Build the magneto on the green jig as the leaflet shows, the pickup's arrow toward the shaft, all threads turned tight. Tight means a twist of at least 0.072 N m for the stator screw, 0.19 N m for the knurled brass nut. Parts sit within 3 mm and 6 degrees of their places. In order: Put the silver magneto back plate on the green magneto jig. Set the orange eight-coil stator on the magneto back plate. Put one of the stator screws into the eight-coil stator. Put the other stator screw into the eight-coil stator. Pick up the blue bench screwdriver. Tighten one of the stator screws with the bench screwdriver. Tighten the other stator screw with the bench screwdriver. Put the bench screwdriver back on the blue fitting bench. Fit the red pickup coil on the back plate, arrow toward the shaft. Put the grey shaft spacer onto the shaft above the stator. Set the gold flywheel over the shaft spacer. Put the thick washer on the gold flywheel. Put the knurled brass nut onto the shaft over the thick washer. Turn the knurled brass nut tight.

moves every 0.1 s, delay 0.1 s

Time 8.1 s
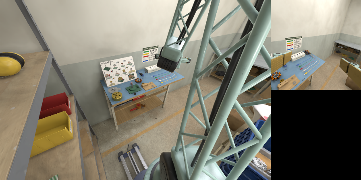C539 R572565438538529588592499461176e540437307

hold
B505500500
B518500500
B533500500
B543500500
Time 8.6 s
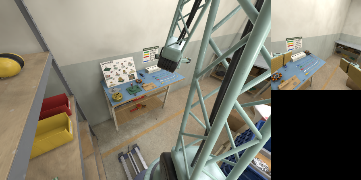C539 R571565438537529588592499461176e541437304

B543500500
B533500500
B517500500
hold
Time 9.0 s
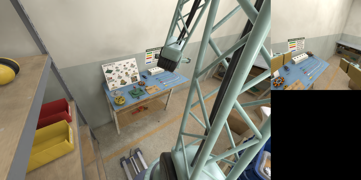C539 R572566438538530587592499460176e540437306

hold
hold
hold
hold
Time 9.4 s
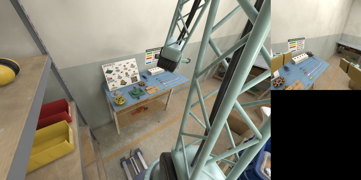C539 R572565438538529588592499460176e540437307

R493505501499500500500
R484512502498500501500
R472521504497500502500
R463527505496500502500
R456531505495500502500
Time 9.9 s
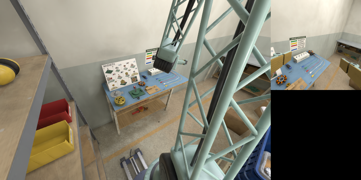C539 R563571439538533587592499460176e535439314

R454534505495500502460
R455534505494499503460
R455534506494499503460
R456532506494499503460
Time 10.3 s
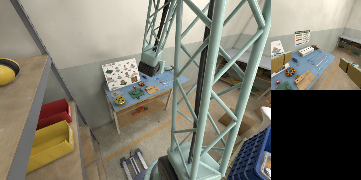C539 R545585441538540584591499459162e523444326

R455533506494499503460
R455533506494499503460
R454533505494498503460
R455533506494498503460
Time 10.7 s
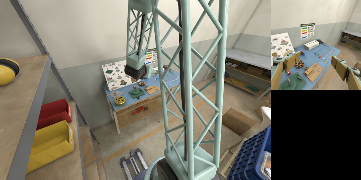C539 R523601444536548580591499459101e510451336

R456533505494499504460
R455533505494499504463
R455533505494499503500
R455533506494498503500
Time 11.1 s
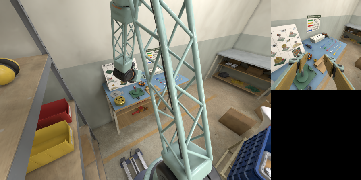C539 R507613445535554577591499459051e496458344

R455533506495498504500
R455532505495499504500
R455532505494499504500
R455533506494499503500
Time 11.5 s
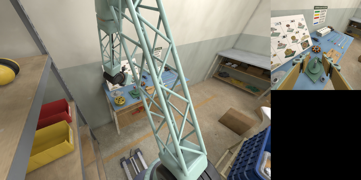C539 R486629448533561572591499459050e483467351

R456533505494498504500
R455533505495498504500
R456532505495499504500
R455533506494499504500
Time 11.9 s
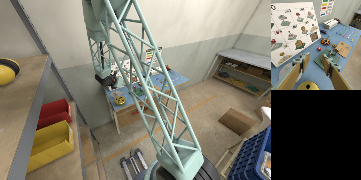C539 R467643450531568567591499459050e470478356

R455532506494498504500
R456531505495498504500
R458530505496499503500
R468523504497499503500
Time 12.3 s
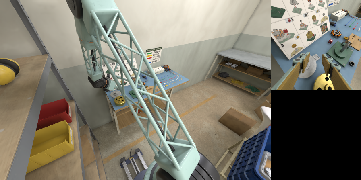C539 R450655452528573562591499459050e459489360

R479515503497498503500
R490506502
hold
hold
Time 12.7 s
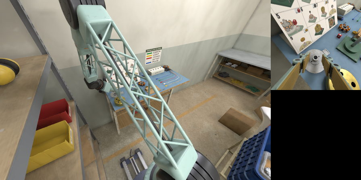C539 R442661453527576560592499460050e456492362

hold
R500500500
hold
R501502501
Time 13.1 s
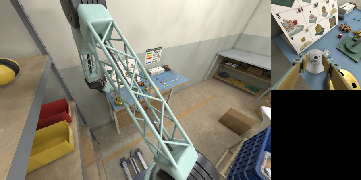C539 R443660453526576560592500461050e457491362

R502506503
R503511506
R504515508
R504515507500499500500
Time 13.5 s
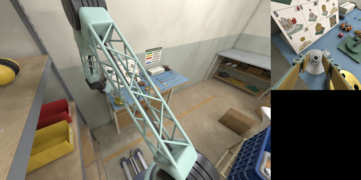C539 R444665455526576560592500461050e456495365

R503512505
R502506503
hold
hold
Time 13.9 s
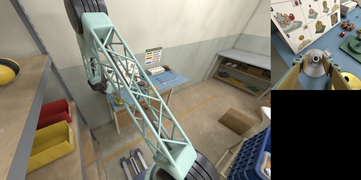C539 R445668457525576560592500461050e456497367

R500500500500500500460
R500500500500500500460
R500500500500500500460
hold
R500500500500500500460
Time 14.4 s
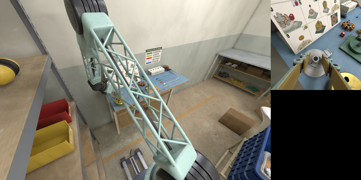C539 R445668457525576560592500461028e456497367

hold
hold
hold
R500494500
R501486500
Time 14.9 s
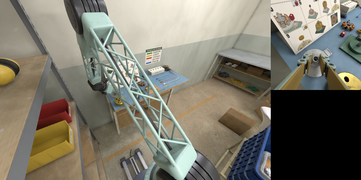C539 R445666456525576560592500461027e456497366

R505471500
R509459500
R514451500500499500500
R518448500500498500500
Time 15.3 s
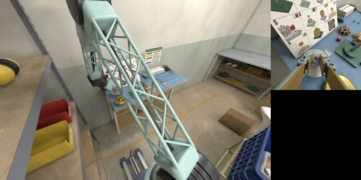C539 R448652457524576561593500462027e464485360

R522450501500498499500
R526454501500498499500
R534468502500498499500
R543480502500497499500
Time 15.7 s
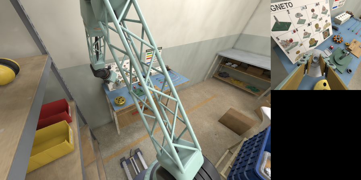C539 R459633457522576561594500466027e479471353

R550493502500496500500
R554497501500496499500
R556500502500496499500
R556503502500497499500
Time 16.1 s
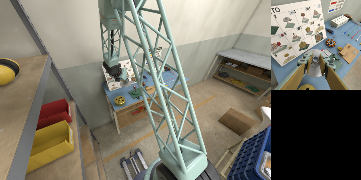C539 R484632458517576563596501474027e494465354

R552507502500497499500
R544510501500497499500
R529510501500498498500
R515509501
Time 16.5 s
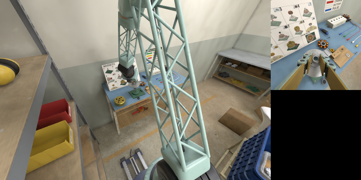C539 R499636459514576564598501478027e505464358

R505505500
hold
hold
hold
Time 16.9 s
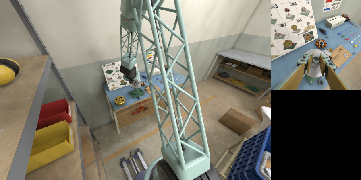C539 R500637459515576564597499477027e505465359

R500502500500500501500
R501504501
R501509501
R501514501
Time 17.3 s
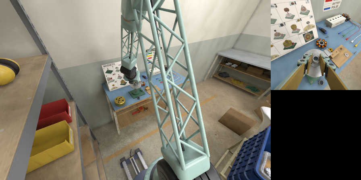C539 R500639459514576563597500477027e505466361

R500517500
R500518500
R500520499
R500523500
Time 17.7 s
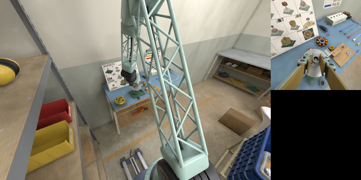C539 R501647459515576564597500477027e503472367

R500525500
R500524500
R500522499
R499518500
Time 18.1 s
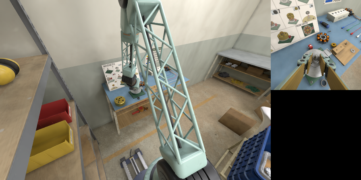C539 R501657459514576564597500477027e500479375

R500512500
R500507500
hold
hold
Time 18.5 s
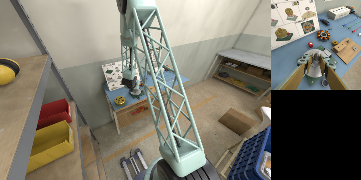C539 R501660459514576564597501477027e499482377

R500502500500500500512
hold
hold
hold
hold
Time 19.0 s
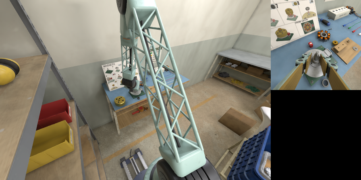C539 R500660459514575564597501477039e499482378

hold
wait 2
R500497500
R500490500
R501478500
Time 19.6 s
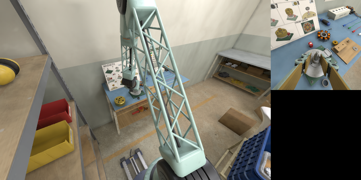C539 R500660459514575564597501477040e499481376

R501469501499501500500
R503468506499503500500
R505473514500505500540
R510488525500508499540
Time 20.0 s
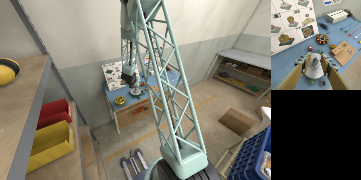C539 R501648461516576563597501475040e503473368

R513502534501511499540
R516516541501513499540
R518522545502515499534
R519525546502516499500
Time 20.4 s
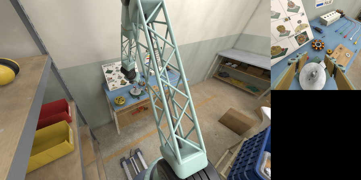C539 R507649475526576560591500460084e502481378

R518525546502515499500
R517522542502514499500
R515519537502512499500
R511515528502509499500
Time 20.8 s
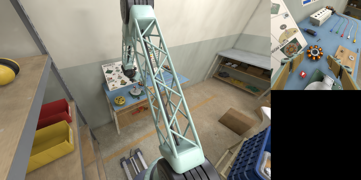C539 R514659494539576552580500440096e500497391

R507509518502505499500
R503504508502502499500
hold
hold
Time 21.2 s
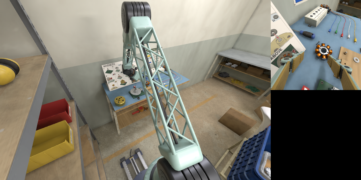C539 R517663500544575550576499435096e500502395

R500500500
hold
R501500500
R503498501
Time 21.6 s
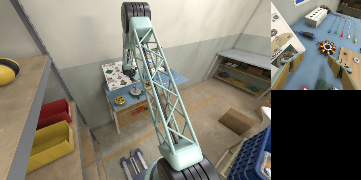C539 R517663500544574551576500435096e500502395

R507495502500501501511
R517494505498503503500
R529496508496505504500
R539500511494506506500
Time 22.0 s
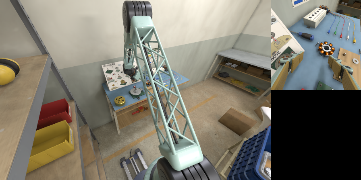C539 R524661502543577547573500432107e505500396

R542504511494507506500
R535505509495506505500
R524504506497504504500
R512501503
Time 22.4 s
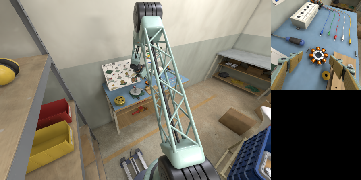C539 R537663506541583538568500426107e517502399

R505500501
R500501500500500500500
hold
hold
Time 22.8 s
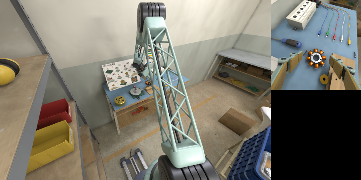C539 R539663506540584537567501426107e518502399

R502504501500497499500
R504509502500494499500
R506516503500492500500
R507518503500492501500
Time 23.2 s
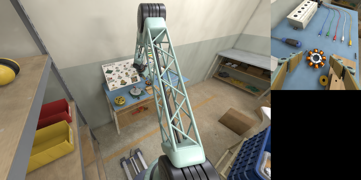C539 R540665507539583539571500429107e520504401

R506515503
R503510503500498500500
R500504502
R500502500
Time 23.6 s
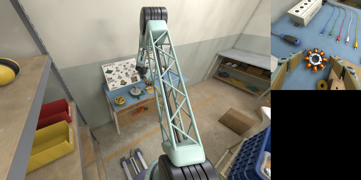C539 R542671508536584541575500434107e521506403

hold
R500500500500500500460
R500500500500500500460
R500500500500500500460
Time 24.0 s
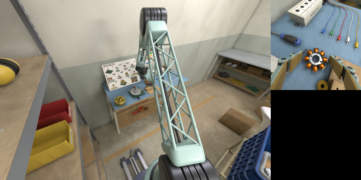C539 R542671508536584541575500434102e521506403

R500500500500500500460
R500500500500500500460
R500500500500500500490
R500500500500500500490
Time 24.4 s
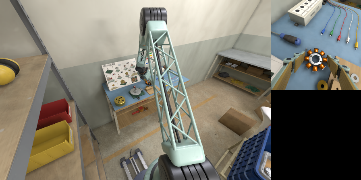C539 R542671508536584541575500434087e521506403

R500500500500500500490
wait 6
R500496500
R500491500500501500500
R497482497500503500500
R494475493500506500500
R488468485500513500500
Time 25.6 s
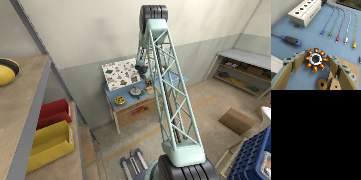C539 R541665507538584540572500431087e520502400

R481468479500520500500
R473470471500527499500
R468474466499533499500
R466476462499536499500
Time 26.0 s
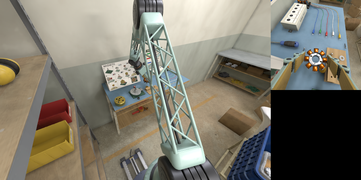C539 R532653496549584525543501410087e510498394

R464477461499536499500
R464477461499536500500
R464478461498537500500
R465478461498537500500
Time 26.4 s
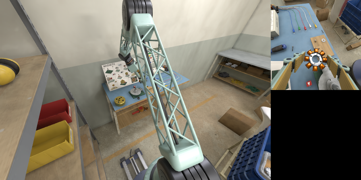C539 R515642477554584493486501401087e500499393

R465479462498536500500
R469483465498532500500
R474491470498528500500
R481500478498521500500
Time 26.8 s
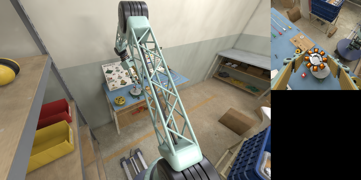C539 R503637464546584471446501416087e497502394

R487506486499515500500
R493509493
R498509497499503500500
hold
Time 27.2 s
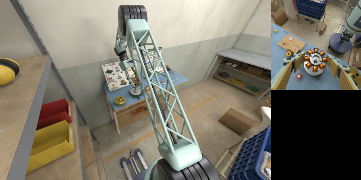C539 R500640461543583466438500421087e496505396

hold
R500499500
hold
hold
